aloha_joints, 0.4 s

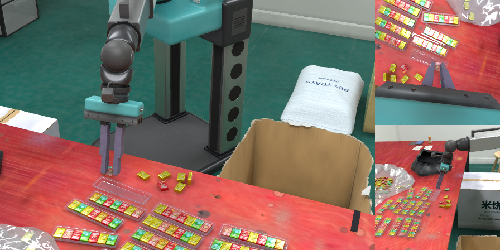R joints -46 89 211 -4 -70 12, 632 575 52, 27 19 -94, 57 -82 0, 18. Torso joints 543. Camera 1185 1453 833, -57 -62 -54, -75 66 2
[-0.799, 1.551, 0.211, -0.065, -1.221, 0.206, 0.14, 0.543]

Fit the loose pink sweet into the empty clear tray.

[-0.816, 1.533, 0.227, -0.148, -1.231, 0.475, 0.13, 0.543]
